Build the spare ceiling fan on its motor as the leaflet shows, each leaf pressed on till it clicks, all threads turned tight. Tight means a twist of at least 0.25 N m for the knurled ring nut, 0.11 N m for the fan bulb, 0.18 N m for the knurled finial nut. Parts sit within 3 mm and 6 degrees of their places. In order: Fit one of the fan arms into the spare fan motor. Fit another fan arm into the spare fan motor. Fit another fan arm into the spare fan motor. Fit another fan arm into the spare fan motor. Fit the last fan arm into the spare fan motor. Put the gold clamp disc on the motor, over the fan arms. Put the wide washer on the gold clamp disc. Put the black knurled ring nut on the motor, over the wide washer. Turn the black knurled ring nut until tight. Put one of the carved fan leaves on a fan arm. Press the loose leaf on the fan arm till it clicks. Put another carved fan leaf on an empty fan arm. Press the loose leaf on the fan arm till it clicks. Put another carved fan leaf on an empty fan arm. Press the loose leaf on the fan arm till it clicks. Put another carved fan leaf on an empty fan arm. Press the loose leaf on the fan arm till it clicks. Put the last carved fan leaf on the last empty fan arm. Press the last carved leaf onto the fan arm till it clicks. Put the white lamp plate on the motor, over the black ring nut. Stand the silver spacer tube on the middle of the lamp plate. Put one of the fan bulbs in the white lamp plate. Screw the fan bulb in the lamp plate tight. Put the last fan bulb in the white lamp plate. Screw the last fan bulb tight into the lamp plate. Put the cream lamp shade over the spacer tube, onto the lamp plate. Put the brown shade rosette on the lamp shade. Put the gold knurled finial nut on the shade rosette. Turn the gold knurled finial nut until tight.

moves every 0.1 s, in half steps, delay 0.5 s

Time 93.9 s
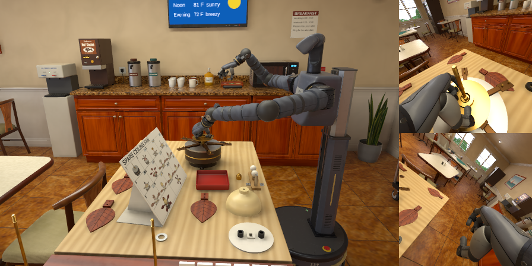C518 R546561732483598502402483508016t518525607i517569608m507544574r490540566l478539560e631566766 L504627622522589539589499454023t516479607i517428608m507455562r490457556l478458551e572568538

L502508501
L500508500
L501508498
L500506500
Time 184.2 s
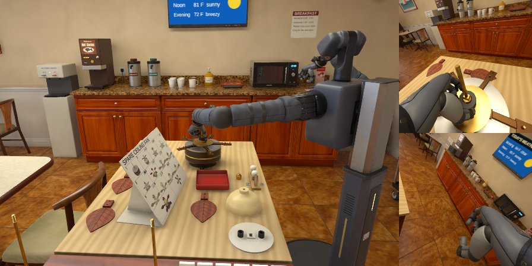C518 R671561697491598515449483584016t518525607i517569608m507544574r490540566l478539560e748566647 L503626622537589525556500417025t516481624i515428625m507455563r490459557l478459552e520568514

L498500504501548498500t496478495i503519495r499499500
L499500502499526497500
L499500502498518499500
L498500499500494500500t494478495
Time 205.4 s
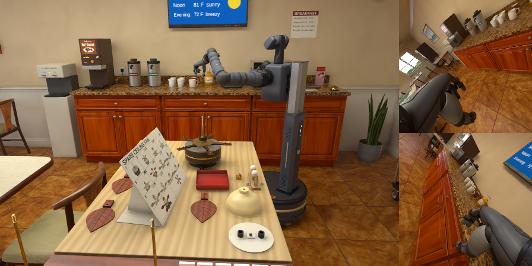C518 R623588920490594533421472555042t515518624i524575625m506575625r490540566l479539560e727566899 L500560790487598512575517436037t515489624i515418625m507457574r490460566l478461560e540554698

L502500501 B532503564
L500500500 B530502558
B527502552
B524502549
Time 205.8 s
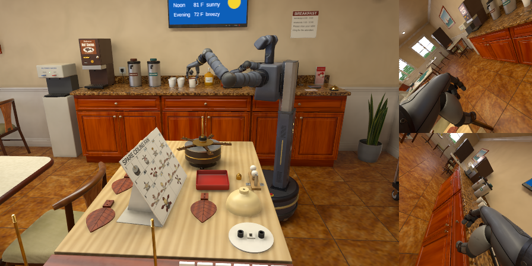C518 R575588917483594530410473535042t515518624i524575625m506575625r490540566l479539560e681566921 L487560761485598508588517455037t515489624i515418625m507457574r490460566l478461560e548554682

B522502544
R504498500 B519502537
L500500500 B516501530
L501500503 B512501524
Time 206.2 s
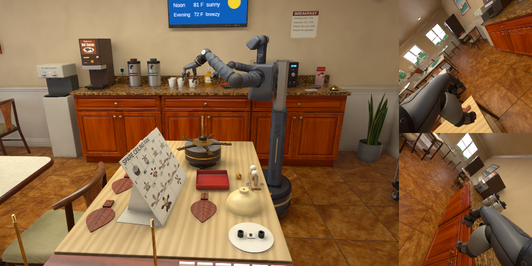C518 R537589906477594526405472516042t515518624i524575625m506575625r490540566l479539560e640566931 L481560736483598505595517474037t515489624i515418625m507457574r490460566l478461560e557554670

B509501519
B506501514
R504498502 L502498501 B503501508
B502501503
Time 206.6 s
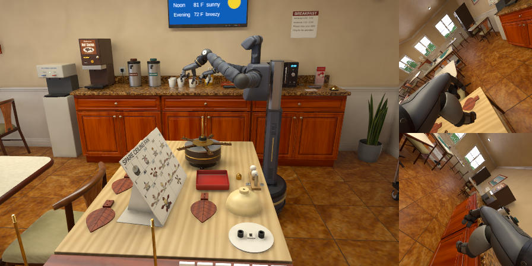C518 R513589894474594522404472503042t515518624i524575625m506575625r490540566l479539560e611566932 L480560717483598503598517487037t515489624i515418625m507457574r490460566l478461560e564554663

B505501502
B511501502
B516501500
B521501496
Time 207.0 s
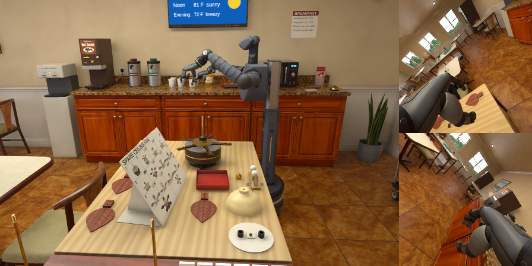C518 R503589888473594521404472498042t515518624i524575625m506575625r490540566l479539560e599566932 L480560710483598502598517492037t515489624i515418625m507457574r490460566l478461560e567554660

B526501494
R499502502 B531500493
B536500491
B540500491
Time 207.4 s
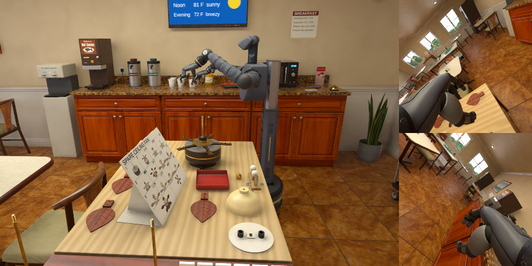C518 R500588887472594520404472497042t515518624i524575625m506575625r490540566l479539560e595565932 L480560709482598501598518494037t515489624i515418625m507457574r490460566l478461560e566554660

B544500491
B549499491
B553499492
B556499493
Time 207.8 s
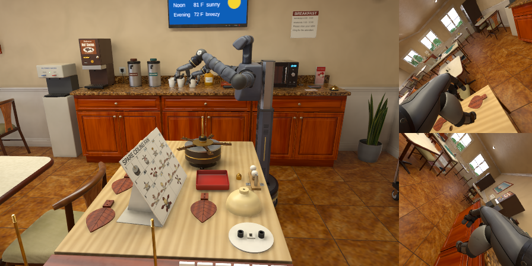C518 R488588887472594520404472496042t515518624i524575625m506575625r490540566l479539560e583565933 L469560708482598501598518495037t515489624i515418625m507457574r490460566l478461560e556554660

B559499495
B562498495
B565498496
B568498498
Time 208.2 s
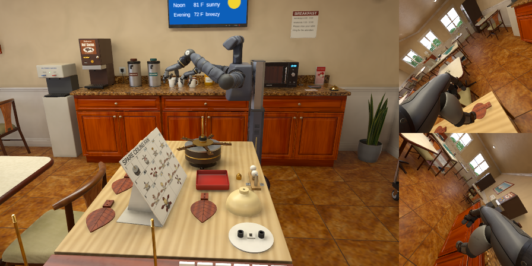C518 R469588888472594520404472496042t515518624i524575625m506575625r490540566l479539560e564565934 L450560710482598501598518494037t515489624i515418625m507457574r490460566l478461560e537554662

B570498500
B572498500
B573499502
B574499503
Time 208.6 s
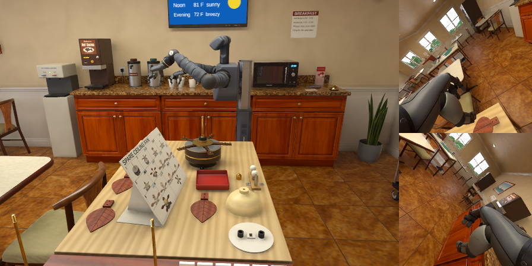C518 R444588891472594521404472497042t515518624i524575625m506575625r490540566l479539560e540565936 L424560713483598501598518494037t515489624i515418625m507457574r490460566l478461560e511554664

B574499502
B575499502
B575499503
B575499503
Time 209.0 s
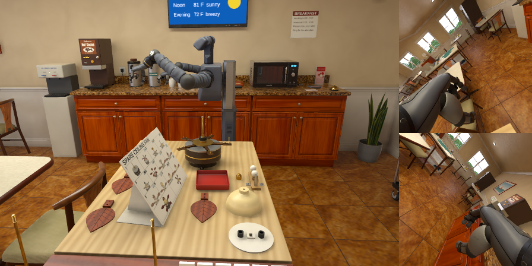C518 R415589894472594521404472498042t515518624i524575625m506575625r490540566l479539560e511565938 L393560716483598501598517493037t515489624i515418625m507457574r490460566l478461560e479554666

B574500502
B572500503
B571500501
B569500500
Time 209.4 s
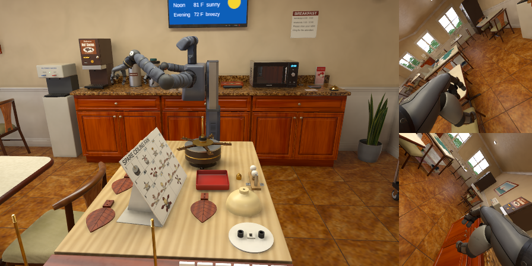C518 R382589897472594521404472497042t515518624i524575625m506575625r490540566l479539560e479565941 L361560719483598501598517493037t515489624i515418625m507457574r490460566l478461560e447554669

B567500500
B564500501
B562500500
B559500500
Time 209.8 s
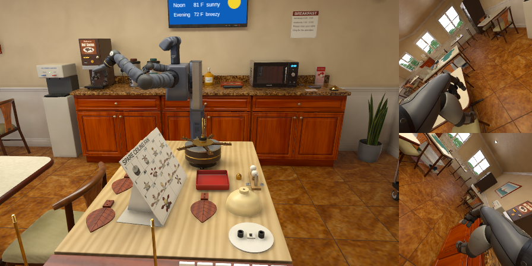C518 R350589899472594521404472497042t515518624i524575625m506575625r490540566l479539560e446565943 L329560721483598501598517493037t515489624i515418625m507457574r490460566l478461560e416554671

B555500500
B551500500
B547500500
B543500500
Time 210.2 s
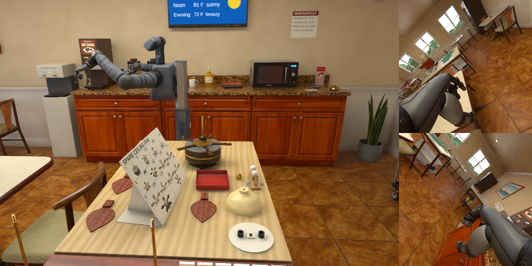C518 R320589901472594521404472497042t515518624i524575625m506575625r490540566l479539560e416565945 L299560723483598501598517493037t515489624i515418625m507457574r490460566l478461560e386554673

B539500501
B535500500
B530500500
B524500500
